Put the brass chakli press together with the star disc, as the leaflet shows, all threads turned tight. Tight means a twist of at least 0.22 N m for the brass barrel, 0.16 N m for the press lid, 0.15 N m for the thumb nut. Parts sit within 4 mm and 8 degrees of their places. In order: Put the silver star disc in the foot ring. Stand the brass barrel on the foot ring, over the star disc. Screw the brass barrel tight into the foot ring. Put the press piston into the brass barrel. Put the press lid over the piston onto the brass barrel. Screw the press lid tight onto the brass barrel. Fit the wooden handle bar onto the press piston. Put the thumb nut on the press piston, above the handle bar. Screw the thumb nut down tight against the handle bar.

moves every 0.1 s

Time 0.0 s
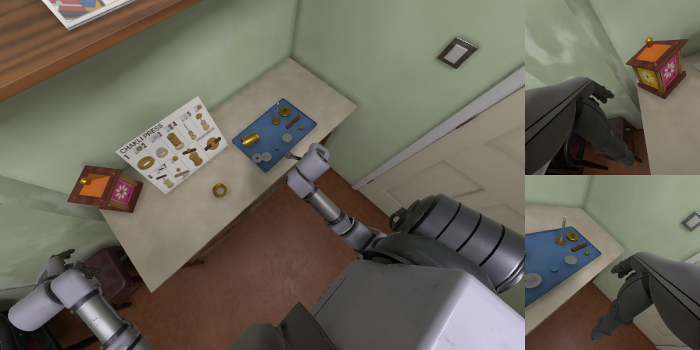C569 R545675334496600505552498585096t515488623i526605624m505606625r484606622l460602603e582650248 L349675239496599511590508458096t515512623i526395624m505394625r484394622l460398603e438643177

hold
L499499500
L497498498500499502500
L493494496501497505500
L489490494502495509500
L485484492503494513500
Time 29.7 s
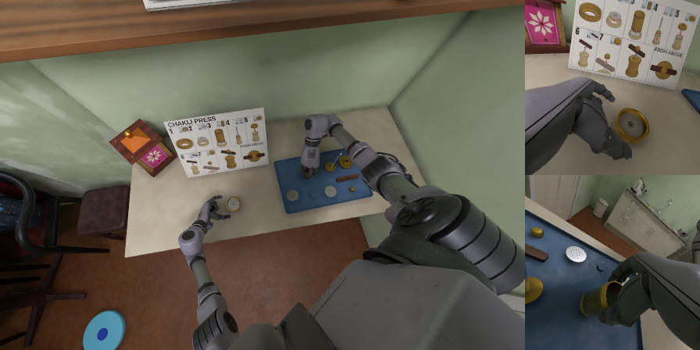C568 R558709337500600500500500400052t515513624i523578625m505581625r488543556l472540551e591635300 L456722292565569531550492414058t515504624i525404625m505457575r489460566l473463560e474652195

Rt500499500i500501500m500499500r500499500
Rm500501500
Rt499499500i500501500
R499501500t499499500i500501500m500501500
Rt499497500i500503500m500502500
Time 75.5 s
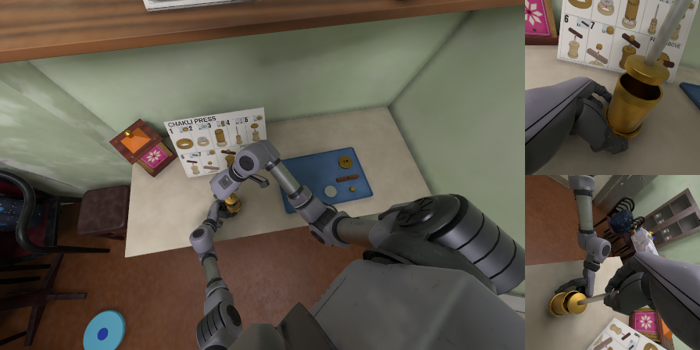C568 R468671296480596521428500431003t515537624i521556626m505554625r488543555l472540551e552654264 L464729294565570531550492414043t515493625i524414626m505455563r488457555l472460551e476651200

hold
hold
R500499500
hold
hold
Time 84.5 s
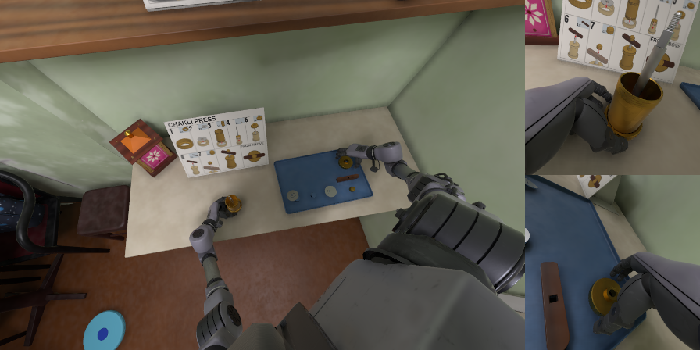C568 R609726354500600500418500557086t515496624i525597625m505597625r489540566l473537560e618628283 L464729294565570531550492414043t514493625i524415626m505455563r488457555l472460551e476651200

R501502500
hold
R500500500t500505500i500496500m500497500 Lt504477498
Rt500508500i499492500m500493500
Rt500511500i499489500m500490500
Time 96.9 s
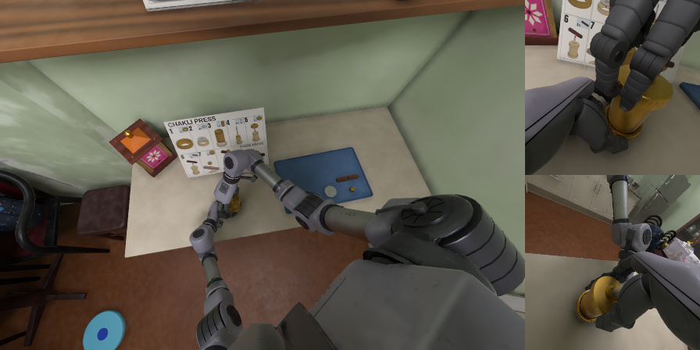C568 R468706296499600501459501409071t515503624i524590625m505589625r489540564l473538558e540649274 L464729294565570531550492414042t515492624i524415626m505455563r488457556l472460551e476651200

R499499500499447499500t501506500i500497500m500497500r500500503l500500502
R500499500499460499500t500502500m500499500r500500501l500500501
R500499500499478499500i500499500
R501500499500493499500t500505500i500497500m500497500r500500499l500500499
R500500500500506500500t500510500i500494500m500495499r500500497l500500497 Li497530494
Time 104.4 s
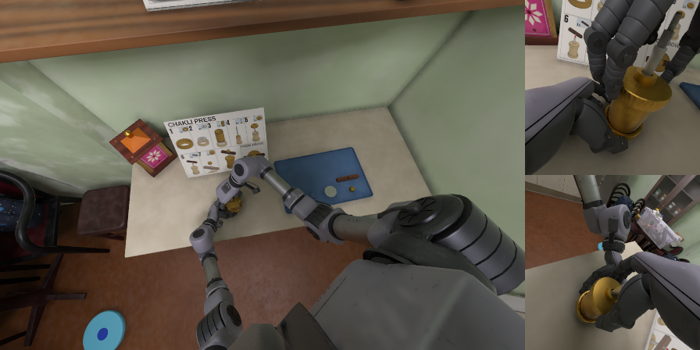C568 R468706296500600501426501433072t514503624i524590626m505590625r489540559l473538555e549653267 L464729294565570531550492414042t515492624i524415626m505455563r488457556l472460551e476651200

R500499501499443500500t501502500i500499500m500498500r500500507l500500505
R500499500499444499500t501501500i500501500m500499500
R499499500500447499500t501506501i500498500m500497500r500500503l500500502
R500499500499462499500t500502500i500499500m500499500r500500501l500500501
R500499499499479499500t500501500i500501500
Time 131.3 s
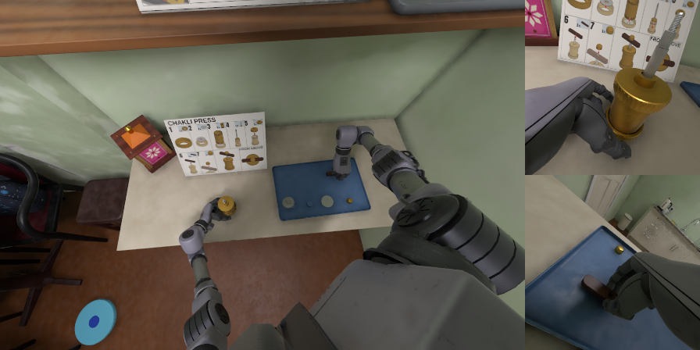C568 R594727338500600501511501401017t515530624i522562625m505562625r489540560l473538555e593631301 L453730292567570525542492409057t515503624i525405626m505457574r489460566l473462560e463651202

Rt503522493i499489497r500501497l500501498
hold
R499497500
R495485499501501500500i499489496r500501498l500501498
R488472497503502499500
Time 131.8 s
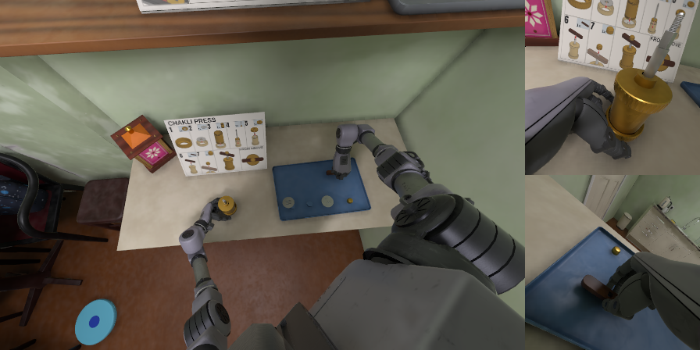C568 R593723337501600502510502401017t515530624i522562625m505562625r488542557l472539552e597630300 L453730292567570525542492409057t515503624i525405626m505457574r489460566l473462560e463651202

R474471490504503498500
R459476484505505499500
R451481482505506500500 Ll500501499
R450482483505507500500
R448482483505507501500
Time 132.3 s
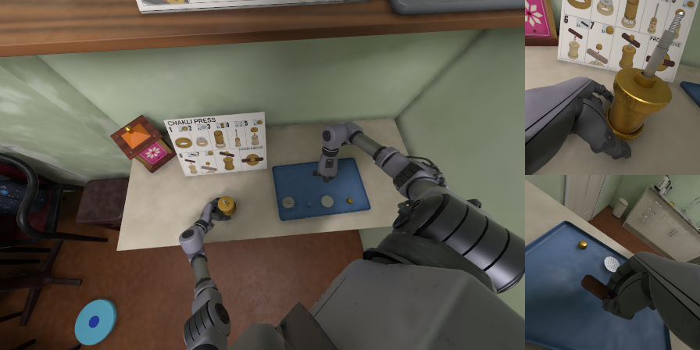C568 R570711330504599512501512401017t515530624i522562625m505561625r488542556l472540552e607629292 L453730292567570525542492409057t515503624i525405626m505457574r489460566l473463559e463651202

R450482483504507503500
R450483483503507504500
R450483484503508504500
R449484484502508505500 Ll500499501
R451484484501507506500
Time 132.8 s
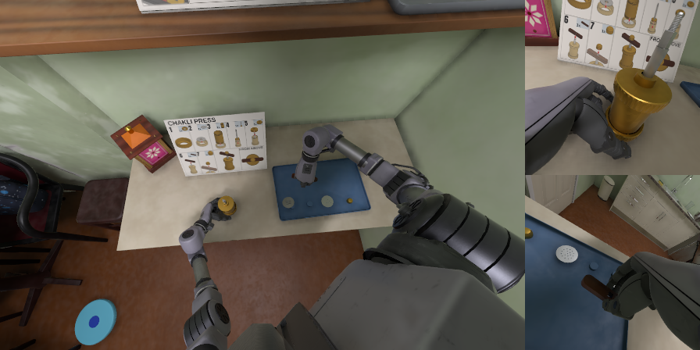C568 R543701321499598518486518403017t515530624i522562625m505561625r488542556l472540552e602635288 L453730292567570525542492409057t515503624i525405626m505457574r489460566l473463559e463651202

R451485484500508505500
R450485484499508505500
R449485484498508505500
R451486484498509505500
R449486484497510505500
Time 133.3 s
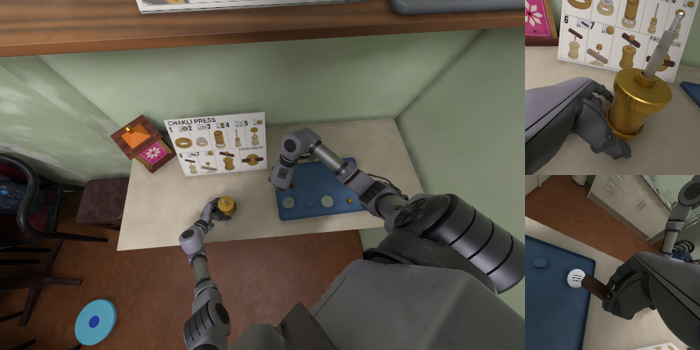C568 R515693312493598517469514406017t515530624i522562625m505561625r488542556l472540552e587645283 L453730292566571525542492409057t515503624i525405626m505457574r489460566l473462560e463651202

R449487484496510504500
R448487484496510502500
R449487484496510501500 Ll500500499
R449488484496511501500
R450489484495512500500
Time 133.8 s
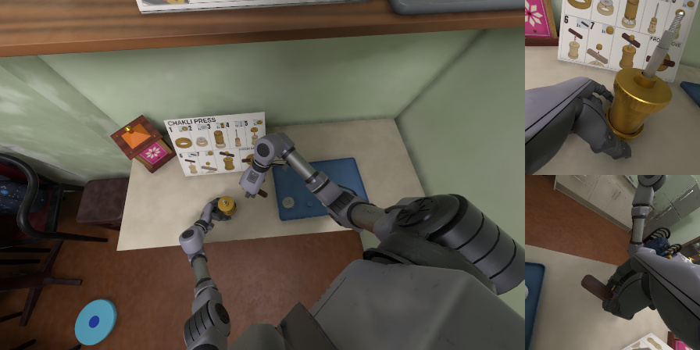C568 R488687303493599510451506413017t515530624i522562625m505561625r488542556l472540552e563653277 L453730292566571525542492409057t515503624i525405626m505457574r489460566l473462559e463651202

R449489483495512500500
R448488484495512499500
R451489485495512498500
R456492487495511497500
R469499490496508498500 Ll500500501
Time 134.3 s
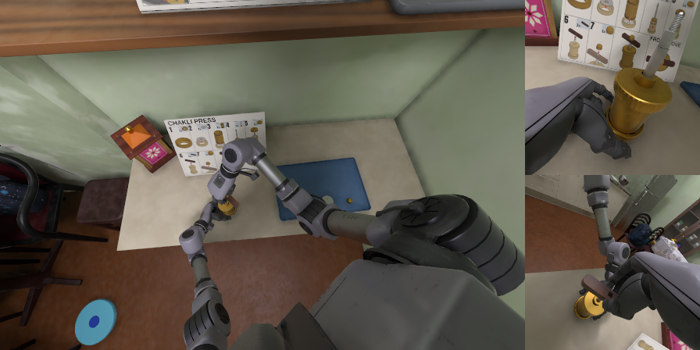C568 R462682295499600502433501426017t515530624i522562625m505561625r488542556l472540552e539652270 L453730292567570525542492409057t515503624i525405626m505457574r489460566l473462559e463651202

R481505494497505499500
R491506497
hold
hold
hold
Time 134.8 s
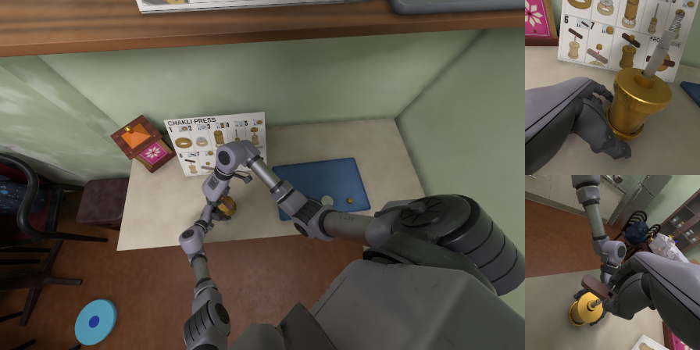C568 R458683294499600500431500428017t515530624i522562625m505561625r488542556l472540552e535651269 L453730292567570525542492409057t515503624i525405626m505457574r489460566l473462560e463651202

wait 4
R501500501500500499500
hold
hold
Ll500501499
hold
R499503499500499500500
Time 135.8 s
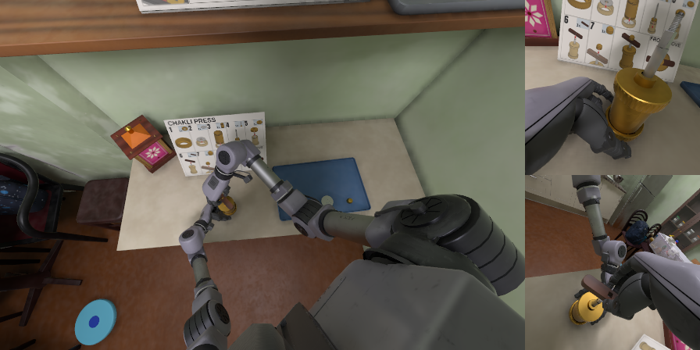C568 R459683294500600500431500428017t515530624i522562625m505561625r488542556l472540552e535651269 L453730292567570525542492409057t515503624i525405626m505457574r489460566l473463559e463651202

R498508498500497500500
R497511498500497500500
R498510499 Ll500499501
R499508500
R500508500
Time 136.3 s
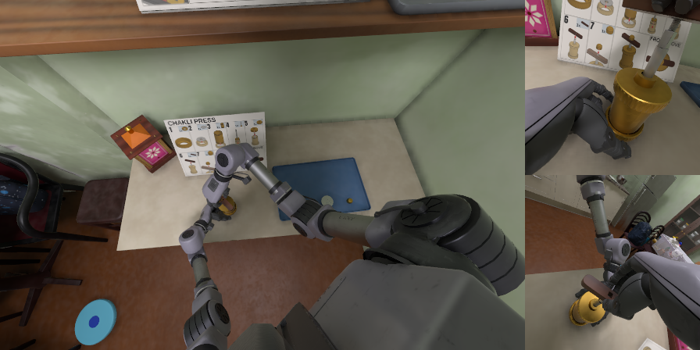C568 R458688293500600500433500425017t515530624i522562625m505561625r488542556l472540552e534651269 L453730292567570525542492409057t515503624i525405626m505457574r489460566l473463559e463651202

R500507500
R500507500
R500505500
R501504500
hold
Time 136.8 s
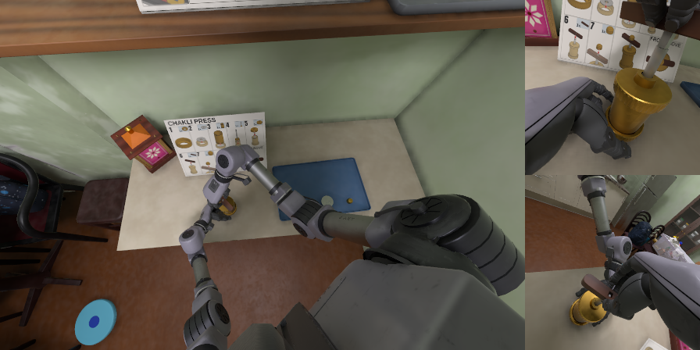C568 R458690293500600500433500425016t515530624i522562625m505561625r488542556l472540552e534651269 L453730292567570525542492409057t515503624i525405626m505457574r489460566l473462560e463651202

R501504500500499500500m500490496r500501500l500501499
hold
R501503500500500500500
R501502500
R502500500
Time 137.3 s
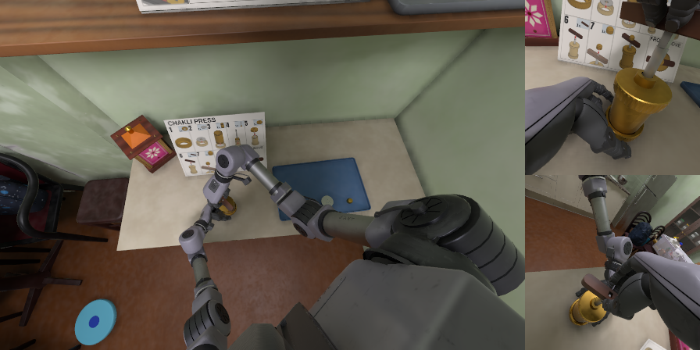C568 R458690293500600500434500425017t515530624i522562625m505561625r488543556l472541551e534651269 L453730292566570525542492409057t515503624i525405626m505457574r489460566l473462560e463651202

R502500501
R501502501
R500503501 Ll500500499
hold
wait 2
Rt503531487i499484494m500485493
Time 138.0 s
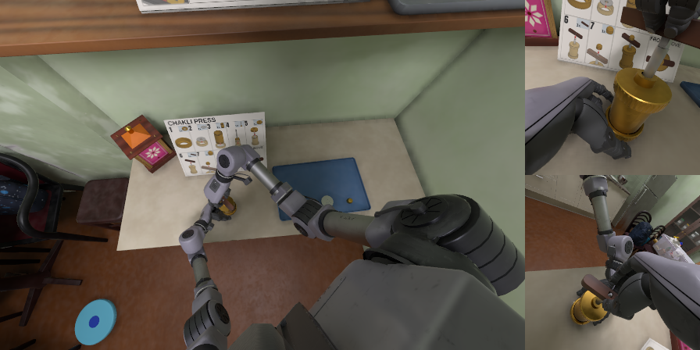C568 R458691294500600500434500425017t515530624i522562625m505561625r488543556l472541551e535651269 L453730292567570525542492409057t515503624i525405626m505457574r489460566l473462559e463651202

Rt504535484i499482493m500483492
R500501500t504536483i498480492m500482491 Ll500500501
R500504500
R500507500m500481491
R501508500
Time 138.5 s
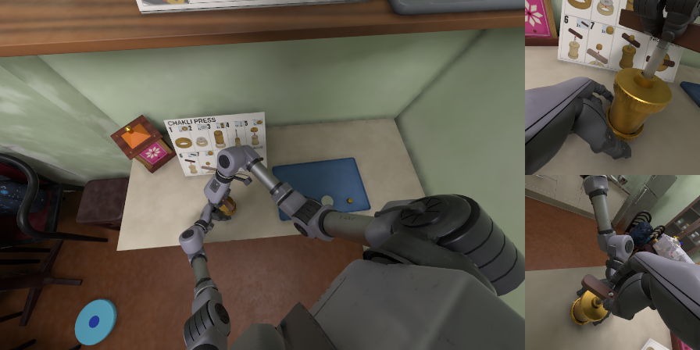C568 R458692294500600500434500425016t515531624i522562625m505562625r488543556l472541551e535651269 L453730292567570525542492409057t515503624i525405626m505457574r489460566l473462560e463651202

R501510499
R501512499
R501512499
hold
hold
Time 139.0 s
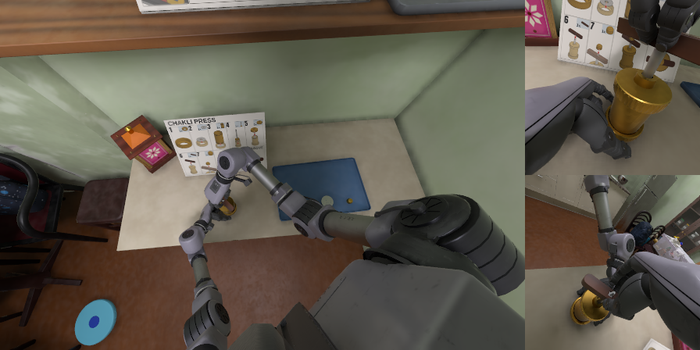C568 R458694294499600500434500425016t515531624i522562625m505561625r488543556l472541551e535651269 L453730292567570525542492409057t515503624i525405626m505457574r489460566l473462560e463651202

hold
R502503500
R502499500500498499500
R501499500500487499500
R500500500500476500500
R500500500500471500500 Ll500500499
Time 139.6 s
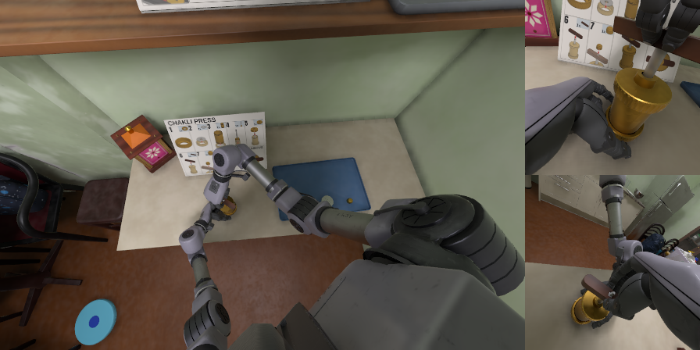C568 R458693294500600500454500411016t514531624i522562625m505562625r488543556l472541551e531649272 L453730292566571525542492409057t515503624i525405626m505457574r489460566l473462560e463651202

R500499500500471500500
R500499500500482500500
Rt504528489i499485495m500485493
Rt501510497i500495498m500495498
Rt500499500i500501500m500501500
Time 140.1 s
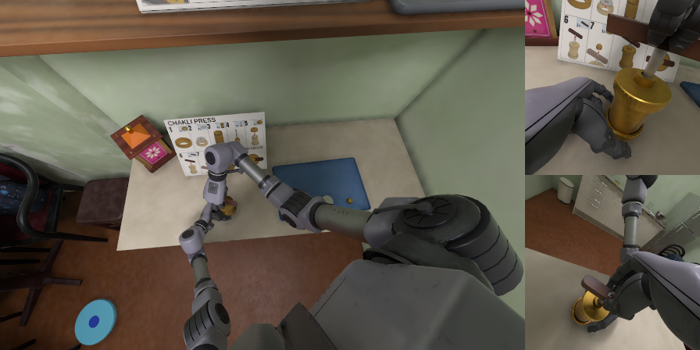C568 R458693294500600500474500403017t514530624i522563625m505562626r488543556l472541551e526646275 L453730292567570525542492409057t515503624i525405626m505457574r489460566l473462559e463651202

Ll500500501
R500500500i500501500
Rt500500499m500501500
Rt500498500i500503500m500503500
Rt500494500i501507500m500507499r500499503l500499502
Rt501492500i501509500m500509499r500498506l501498505
Rt501494500i501506500m500506499r500497507l501497505
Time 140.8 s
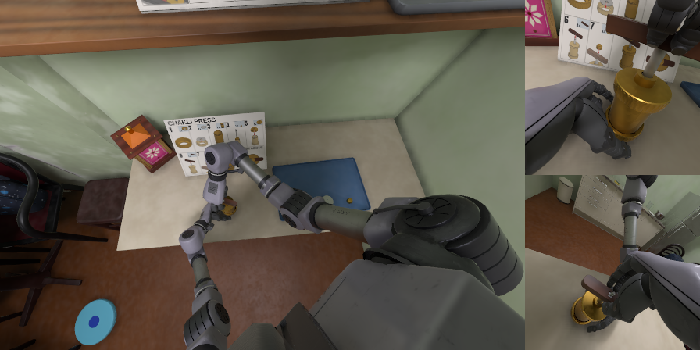C568 R458693294500600500474500403031t514524624i523570625m505570625r488542559l472539553e526646275 L453730292567570525542492409057t515503624i525405626m505457574r489460566l473462560e463651202

Ri500502500m500503500r500499506l501498506
Rr500500504
Rr500500503l500500503 Ll500501500
hold
hold
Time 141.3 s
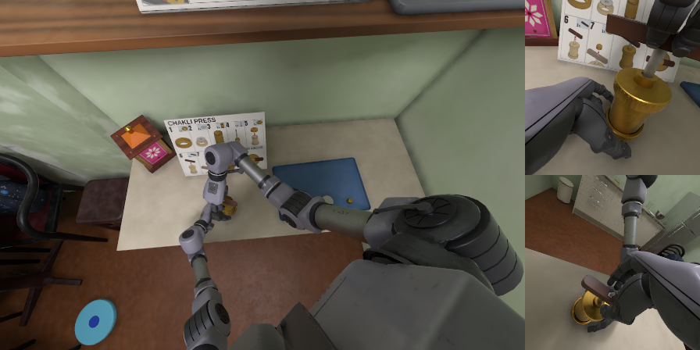C568 R458693294500600500474500403037t515521624i523572625m505573625r489540566l473538559e526646275 L453730292567570525542492409057t515503624i525405626m505457574r489460566l473463560e463651202

R500487500500506500500
R502475500500512501500t500498500i500503500m500502500
R516473501501510505500m500503500 Ll500499500
R531480502502505509500
R546490502504501510500m500501500
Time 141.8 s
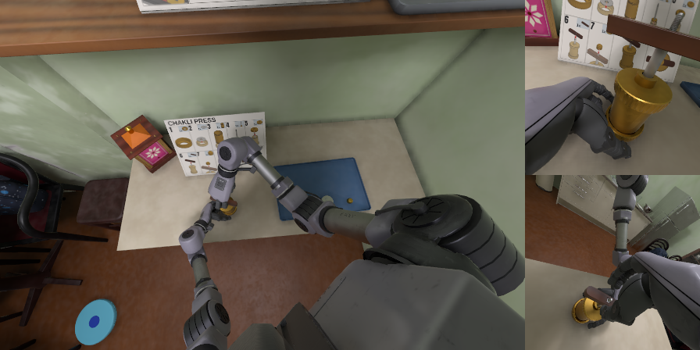C568 R467682294490599503461499408041t515519624i523575625m505575625r489540566l473538559e535650272 L453730292567570525542492409057t515503624i525405626m505457574r489460566l473463560e463651202

R554498502505499510500 L498499499
R556502502505499509500 L485492492l500500499
R555503502506499507500 L470483486500501500500t500498500i500502500
R554504502507499504500 L466472485501504499500t500495500i499505500l500500499
R555505502507500503500 L471462488502507499500t500491500i499508500l500500501
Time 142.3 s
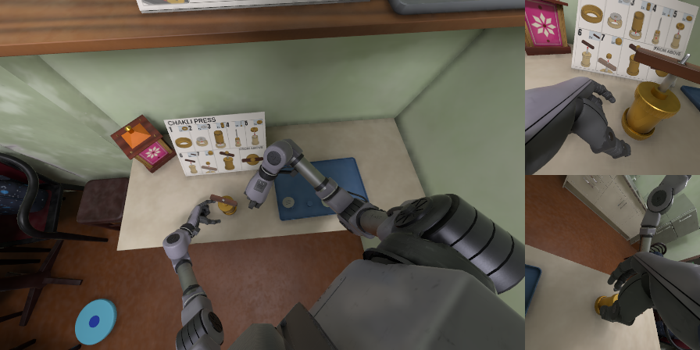C568 R496683296477596514463505407042t515519624i523575625m505575625r489540566l473538559e571653271 L442720287568570523538493408052t515500624i525408626m505457574r489460566l473462559e459652196

R556505503507500501500 L482453493502510498500t500490500i499510500l500500501
R555506502507500499500 L492449497501512498500t500489500i499511500
R554508503506500497500 L495447501499514499500t500489500i499511500
R552509503506500496500 L498451505497515500500t500489500i499510500
R551510503505499495500 L504460513496517501500i499505500
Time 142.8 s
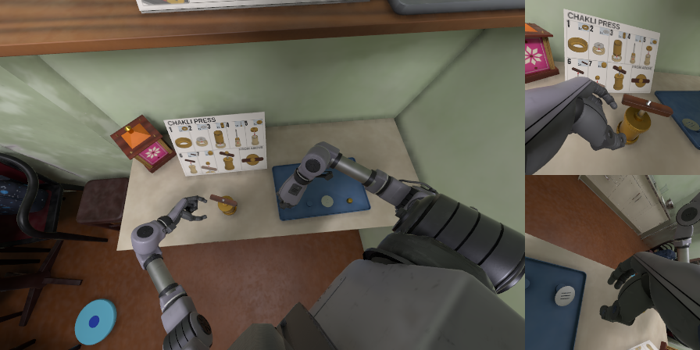C568 R525687297481595526463518409042t515519624i523575625m505575625r489540566l473538559e608636276 L438694286571570505515491402028t515484624i523424626m505457574r489460566l473462560e452650195

R552511503504499493500 L510472520496518501500t500499500i500503500
R553512503502499491500 L514484524497517500500t500499500
R552514503501499491500 L515494524498515499500i499504500
R550515503499499491500 L513498519499513499500t501491499i499511498m500500498r500499498l500500498
R550516504497499490500 L509499513500509500500t500499500i500501500m500500501r500500501l500500499
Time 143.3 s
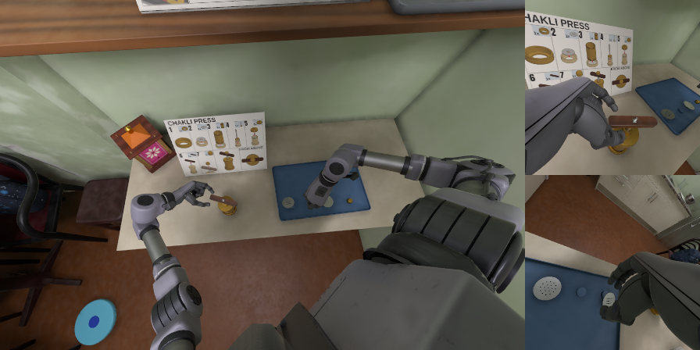C568 R554694299496596527468525408042t515519624i523575625m505575625r489540566l473538559e626612285 L445688296570569482487487402019t515478624i522432625m505457573r489460565l473462559e447641214

R550517504495498491500 L504500507500505500500i500497500m500500501r500500501l500500501
R550518503494497492500 L502500502l500500501
R551519504493497494500
R549519504492497496500 Li500499500
R549520504491497498500
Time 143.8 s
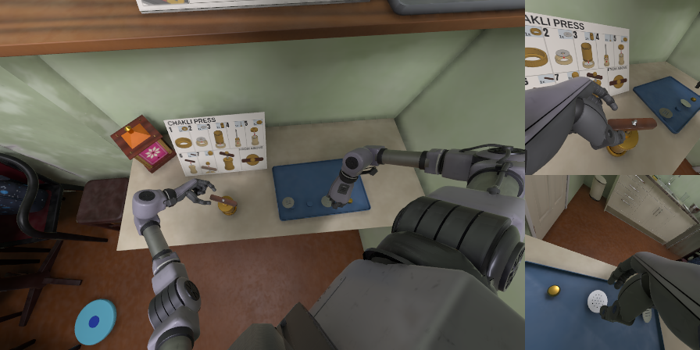C568 R581704301505599515476516404042t515519624i523575625m505575625r489540566l473538559e630602288 L446688297569569480484487402024t515481624i523427625m505457575r489460566l473462560e446639217

R550521503491496499500
R547520503492496501500
R541518504493496503500
R531517503494496503500
R520515501496497503500
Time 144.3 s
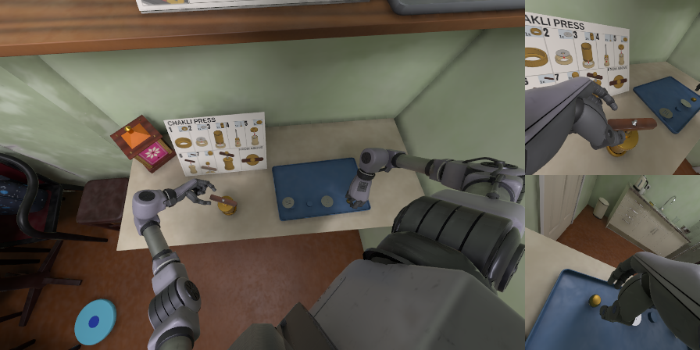C568 R603714302501600501482501402042t515519624i523575625m505575625r489540566l473538559e630608282 L446688297569569480485487402024t515481624i523427625m505457575r489460566l473462560e446639217

R509509500
R503503501
R500500501500500499500
hold
hold
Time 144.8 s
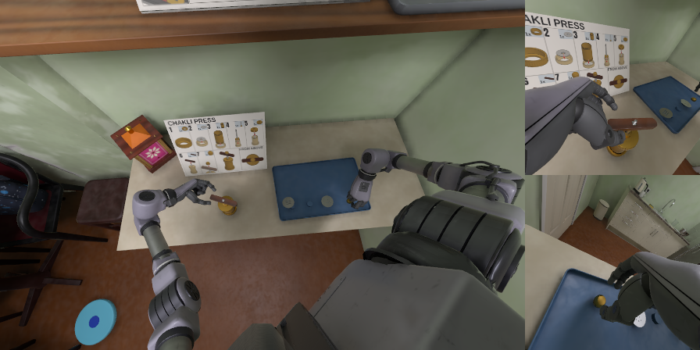C568 R604716302500600500483500402042t515519624i523575625m505575625r489540566l473538559e629611281 L446688297569569480485487402024t515481624i523427625m505457575r489460566l473462560e446639217

R500500500
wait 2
R500510500 L500505500
R499519500 L500509500
R497521499 L499511499
R498517499 L500511499500500501500
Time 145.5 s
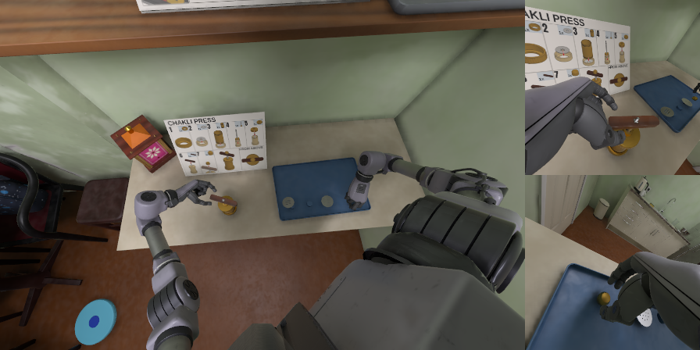C568 R604722302500600500482500402042t515519624i523575625m505575625r489540566l473538559e625618278 L446691297569569480484487402024t515481624i523427625m505457575r489460566l473462560e445638217

R500514500 L500511500
R501512500 L501510500
R500507500
hold
R500500500 L500500500
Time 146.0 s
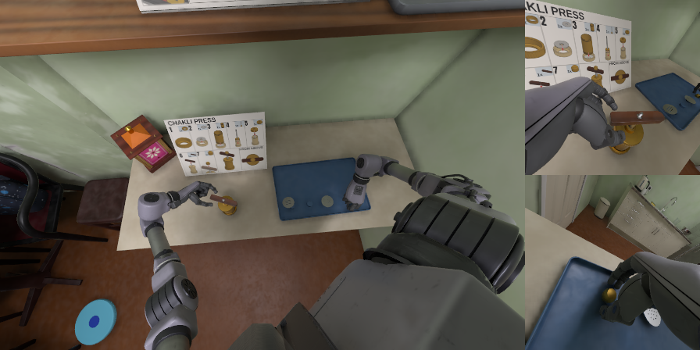C568 R604727302500600500482500402042t515519624i523575625m505575625r489540566l473538559e622623277 L446695297569570480485487402024t515481624i523427625m505457575r489460566l473462560e445637218

Rt500501500i500498500m500498500 L500501500499500500500t500498500i500501500
Rt500505500i500495500m500495500 Lt500494500i499505500
Rt500508500i499492500m500492500 Lt500491500i499508500
Rt500510500i499490500m500490500 Lt500489500i499510500
Rt500510500i499490500m500489500 Lt500490500i499510500
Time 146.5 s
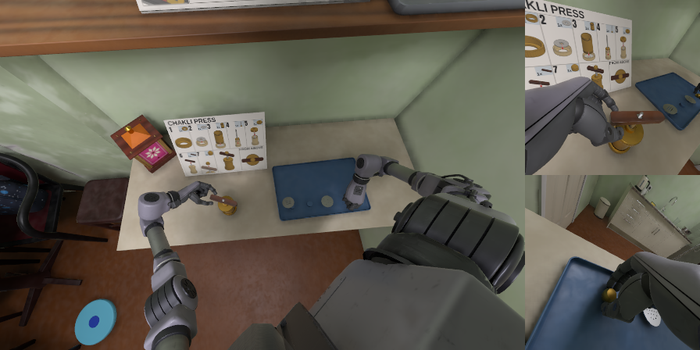C568 R604727302500600500482500402027t515526624i522568625m505568625r489540566l473538559e622623277 L446695297569570479485486402012t515473625i522434626m505457575r489460566l473462560e444637218

Ri499495500m500495500 Lt501495499i500506499m500500499r500500499
Rt500498500i500499500m500499500 Lt501490496i499511495m500500497r500500497l500500498
Rt501507498i500496498m500497498r500500499l500500499 Lt502481493i498518492
Rt502516495i499491497m500493496r500500497l500500498 Lt502480493i498519492m500500497r500500497l500500497
Rt502522492i499489496m500490495l500500497 Lt503480493m500500497r500500497
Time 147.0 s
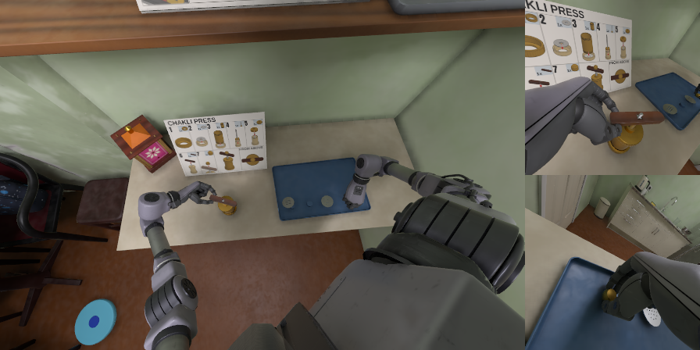C568 R604727302500600500482500402020t515529624i522564625m505563625r489540565l473538558e622623277 L446695297569570479485486402006t514469624i522438625m505457572r489460563l473462558e444637218

Rt502521493m500491496r500500497 Lt503480493i498519492m500500497l500500498
Rt502521493i499488496m500490496r500500497l500500498 Lm500500497r500500497l500500498
Rl500500498 Lm500500497r500500497l500500498
Rr500500497l500500498
Rr500501497l500500498 Lt504480493m500500497r500499497l500499498
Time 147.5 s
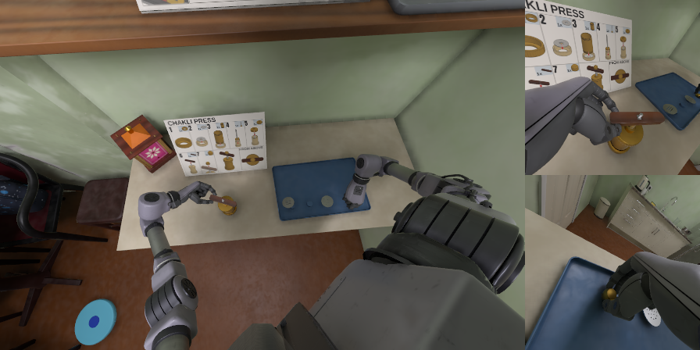C568 R604727302500600500482500402018t515530624i522563625m505562624r489540561l473538555e622623277 L446695297569570479485486402006t514468623i522438625m505457567r489460559l473462554e444637218

hold
Rm500491497r500501497l500501498 Lm500500497l500499498
R499497500t503525491i499486496m500489496r500501498 Lt504476491i498523490m500499498r500498499l500499498
R492483500501501500500t504533485i498481493m500484493 Lt506468486i498531484
R481469500502501499500t504534485r500501499l500501499 Lt506467485i497532483m500499499l500499499
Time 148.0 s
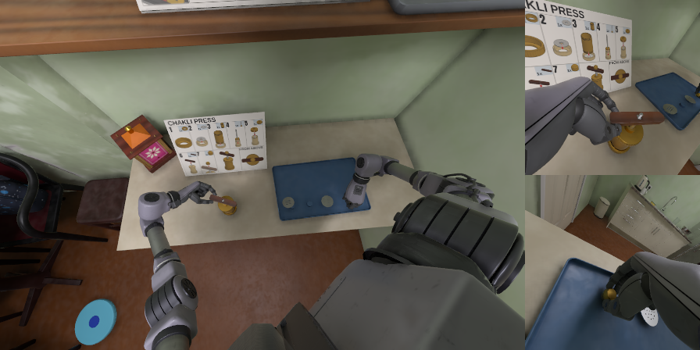C568 R602724302500600501482501402018t515530624i522563625m505562625r488542557l473538552e624620278 L446695297569570479485486402006t514468623i522438625m505456563r488458556l472461552e445637218

R467469498502502499500i498480492m500483492r500501499 Lt506466484i497533482l500499499
R454477496502504499500i498480493l500501499
R447481495502504500500t505532486i498481493m500484493l500501499
R447482497503504501500t504530488i499482494m500485494
R447482497503503503500t504528489i499483494m500486494
